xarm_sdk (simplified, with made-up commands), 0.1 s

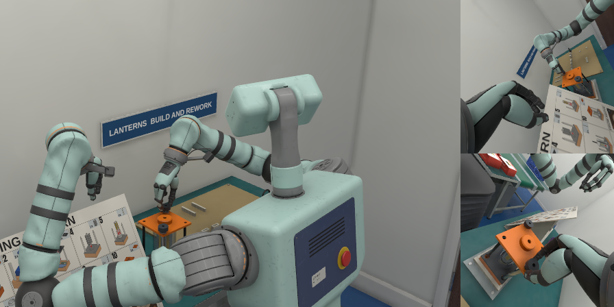R 476 -76 172, 0 0 -100, -8 100 0, 12, tips 13 22 104, 13 56 105, 6 37 53. L 425 199 324, 10 -14 -99, -58 80 -17, 9, tips 13 -29 105, 18 -50 105, 4 -50 106. Base. Camera -573 1013 957, 57 -73 -39, -78 -63 5
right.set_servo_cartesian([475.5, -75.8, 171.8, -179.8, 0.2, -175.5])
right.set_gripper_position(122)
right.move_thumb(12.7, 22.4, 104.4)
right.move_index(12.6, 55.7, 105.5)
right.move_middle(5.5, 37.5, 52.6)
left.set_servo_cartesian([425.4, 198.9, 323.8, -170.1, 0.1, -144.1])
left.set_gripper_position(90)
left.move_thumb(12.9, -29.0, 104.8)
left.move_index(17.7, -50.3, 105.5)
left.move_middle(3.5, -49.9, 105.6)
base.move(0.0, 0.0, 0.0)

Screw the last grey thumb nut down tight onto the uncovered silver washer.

right.set_servo_cartesian([475.5, -74.8, 172.2, -180.2, 0.2, -197.1])
right.set_gripper_position(0)
right.move_thumb(14.4, 31.5, 102.4)
right.move_index(13.6, 47.5, 103.5)
right.move_middle(5.5, 37.0, 53.3)
left.set_servo_cartesian([425.5, 199.3, 323.6, -170.2, 0.1, -144.1])
left.set_gripper_position(88)
left.move_index(17.7, -50.4, 104.9)
left.move_middle(3.6, -49.8, 105.6)
base.move(0.1, 0.0, 0.0)
